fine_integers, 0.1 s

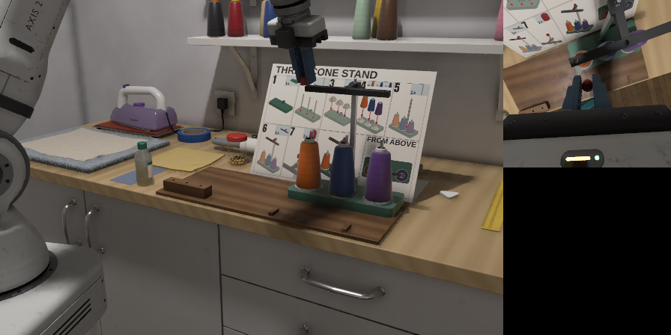R 567 -360 285, 27 -16 -95, -52 -85 0, 15. Camera -449 -511 421, 92 24 -31, 25 -97 -1
56738,-35970,28471,29089,-8221,4634,1510

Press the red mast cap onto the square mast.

58961,-40026,30866,28872,-8789,4584,9
